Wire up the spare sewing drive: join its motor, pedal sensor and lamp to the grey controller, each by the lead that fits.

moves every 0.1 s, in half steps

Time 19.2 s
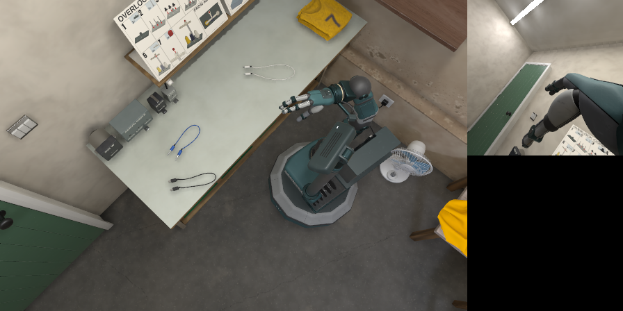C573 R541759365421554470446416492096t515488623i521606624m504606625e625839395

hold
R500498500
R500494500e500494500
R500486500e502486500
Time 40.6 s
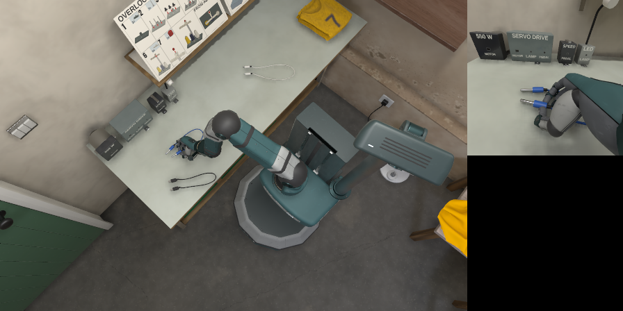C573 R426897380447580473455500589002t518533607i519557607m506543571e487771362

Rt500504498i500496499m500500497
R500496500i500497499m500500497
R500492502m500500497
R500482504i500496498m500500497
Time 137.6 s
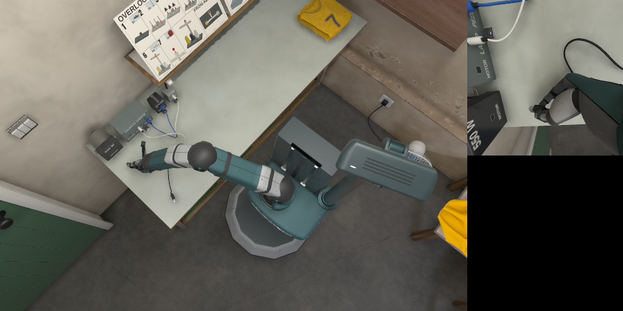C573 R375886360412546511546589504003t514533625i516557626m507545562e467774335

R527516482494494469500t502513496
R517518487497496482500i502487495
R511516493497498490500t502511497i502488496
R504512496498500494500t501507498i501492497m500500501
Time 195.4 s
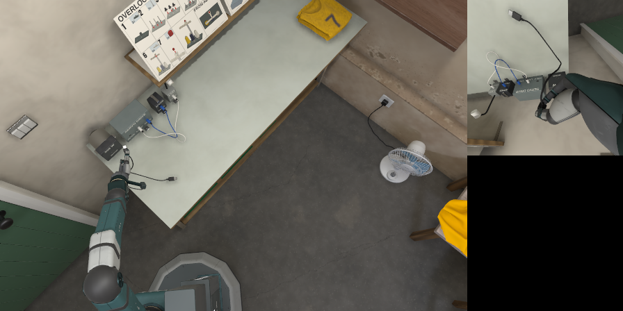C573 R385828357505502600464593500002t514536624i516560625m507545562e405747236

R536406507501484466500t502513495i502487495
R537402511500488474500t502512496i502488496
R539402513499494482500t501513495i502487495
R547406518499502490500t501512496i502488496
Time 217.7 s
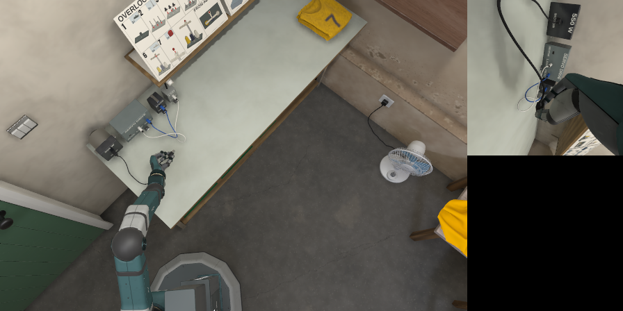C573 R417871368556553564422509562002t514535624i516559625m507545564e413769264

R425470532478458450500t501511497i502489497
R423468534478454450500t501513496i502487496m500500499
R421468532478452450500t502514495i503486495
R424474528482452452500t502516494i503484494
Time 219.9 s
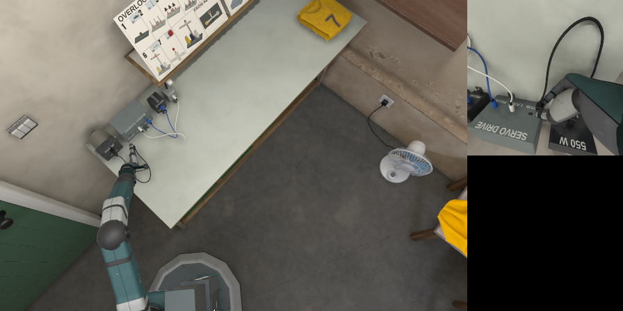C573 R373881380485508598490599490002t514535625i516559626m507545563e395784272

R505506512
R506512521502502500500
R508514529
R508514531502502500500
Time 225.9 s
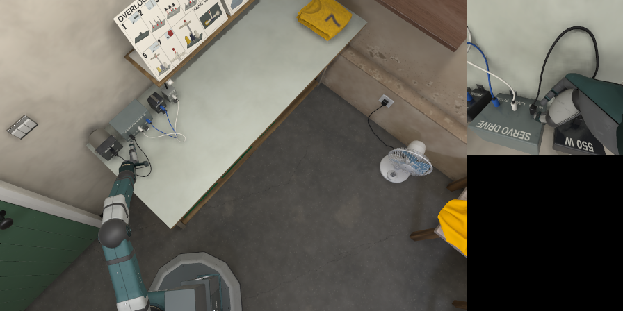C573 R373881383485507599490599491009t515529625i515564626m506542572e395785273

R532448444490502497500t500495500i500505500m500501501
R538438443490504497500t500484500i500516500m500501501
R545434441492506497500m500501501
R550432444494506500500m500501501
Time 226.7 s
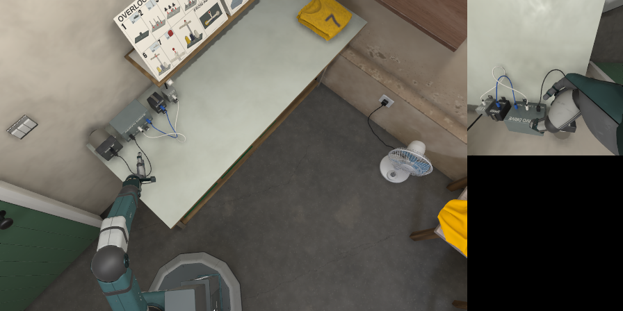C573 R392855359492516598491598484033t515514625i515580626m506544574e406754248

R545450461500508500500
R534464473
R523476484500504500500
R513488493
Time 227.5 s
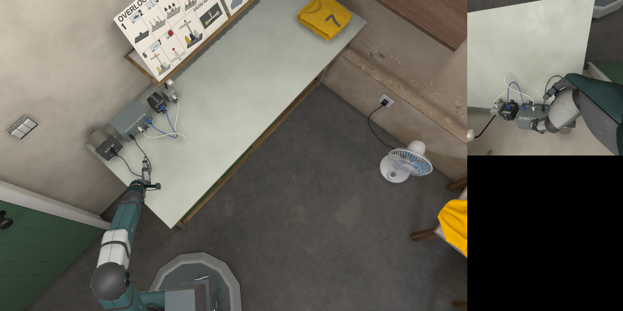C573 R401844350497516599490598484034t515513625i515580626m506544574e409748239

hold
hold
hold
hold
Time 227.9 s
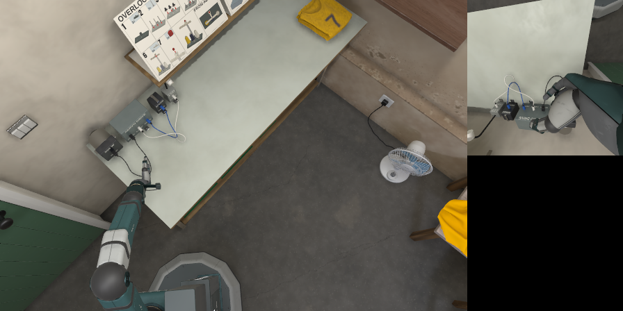C573 R401844351498516599490598484034t515513625i515580626m506544574e409748239

done
